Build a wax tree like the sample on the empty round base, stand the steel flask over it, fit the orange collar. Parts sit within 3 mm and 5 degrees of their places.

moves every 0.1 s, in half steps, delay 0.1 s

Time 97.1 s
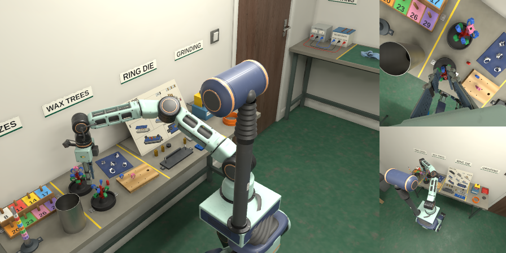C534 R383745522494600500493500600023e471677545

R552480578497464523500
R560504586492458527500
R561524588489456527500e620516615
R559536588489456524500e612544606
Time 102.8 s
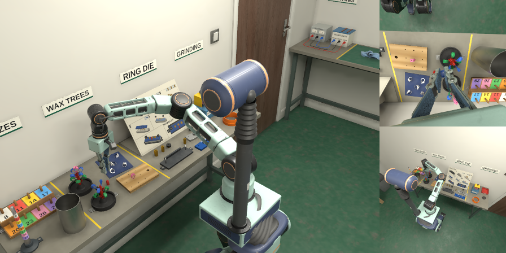C534 R398740528492600504463500407011e482683564

R491496476501450516500
R493498481500464511500
R497502489500478506500
R497504494500488503500
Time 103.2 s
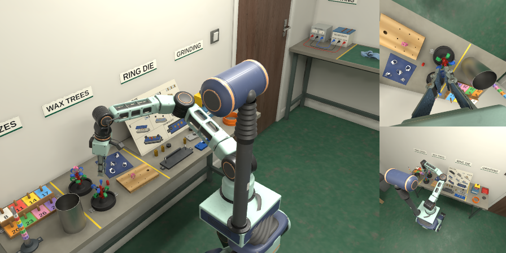C534 R396739523481598500499500400011e485684567

R499502499
R499502499499498501500
Re498508504
R500500500
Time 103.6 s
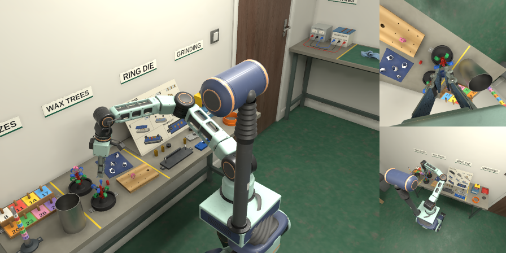C534 R396740522479598499505500400011e485685567

hold
hold
R517510500
R534522501
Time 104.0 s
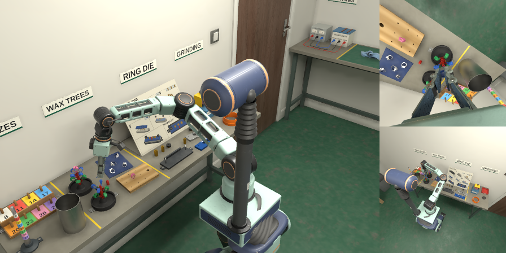C534 R396740522479598499506500400011e485686568

R535538499501502499500
R528552498
R514552498
R499538499
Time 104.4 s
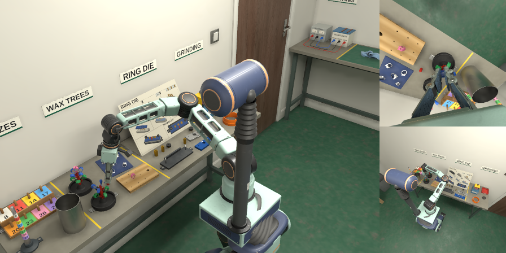C534 R403750522480598500505501400011e489687572

R490526498500500500500
R489516500
R492510500e492512497
R492510500e493512498
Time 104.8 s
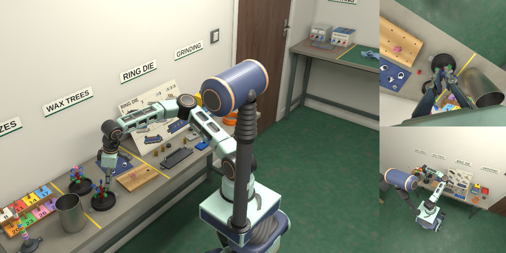C534 R401755522479598500505501400011e488690572

R490510501e492508497
R492510500
hold
hold
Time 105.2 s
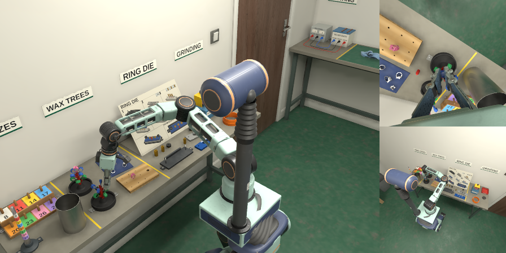C534 R400757521480598500505501400011e486692572

hold
hold
hold
R500500500500500500512
hold
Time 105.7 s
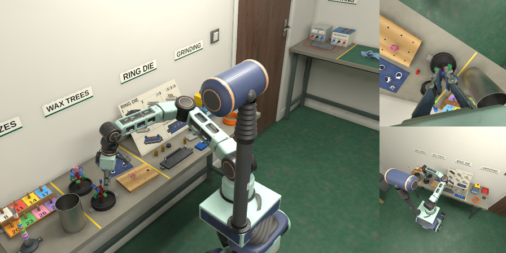C534 R400757521479598500505501400011e486692572

hold
hold
R500490500
R504472499
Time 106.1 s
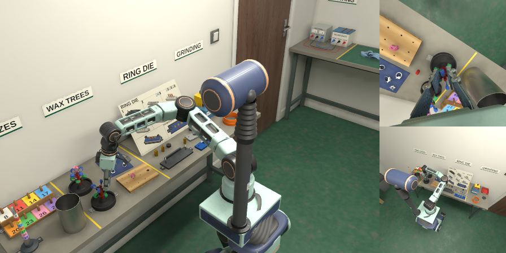C534 R400757521479598500505501400023e486692572

R508456500500502500500
R511448503501504499500
R512456510500516494500
R516474523498534486500
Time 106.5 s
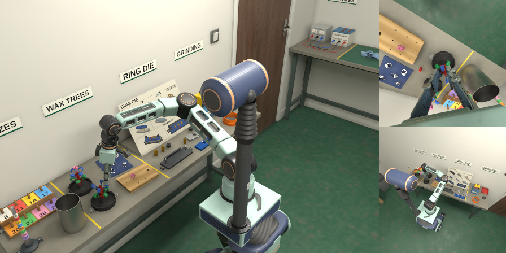C534 R402747522480598501502501400023e488688571

R520492530496550479500e489490486
R522500535495558477500e489496488
R523502536492560477500e494500494
R525502537489560477500
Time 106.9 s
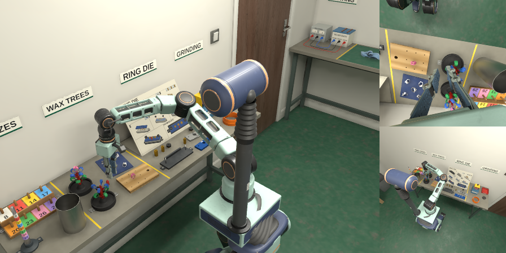C534 R406745529496600502464500407023e486685568

R525506537488560478500
R525508535485560481500
R523510536483562483500
R522508535481560485500
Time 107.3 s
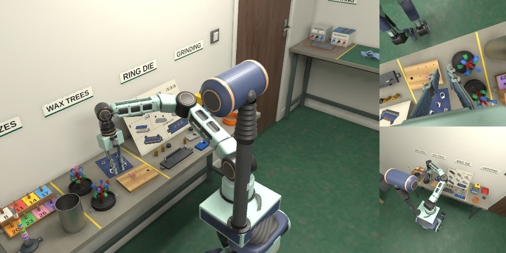C534 R412746537510599490425500434023e488686570

R522510535480558488500
R523512536478560491500
R522512535476560492500
R522514535476560495500
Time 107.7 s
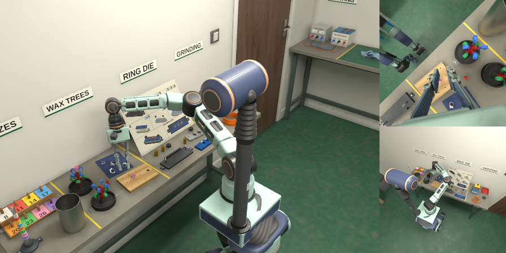C534 R416749544508595469403500474023e495689577

R519516534476560498500
R519516534476560501500e588532546
R519518534477558505500
R517522536477560508500
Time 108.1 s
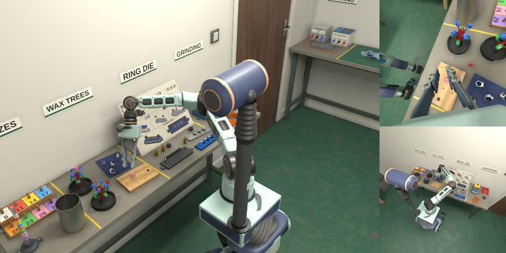C534 R421752552491588453402500519023e512695587

R517524536477560511500
R516530532478558512500
R512534527483552511500
R508536520488538508500
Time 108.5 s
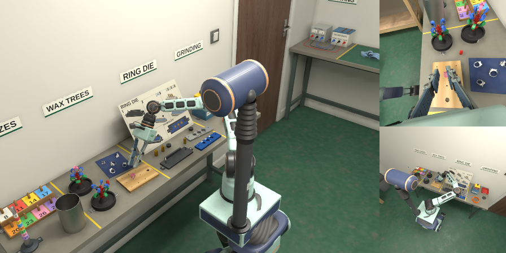C534 R424758559462577450420500561023e537702594

R503534511493524507500
R501524504496512504500
R500514500
hold
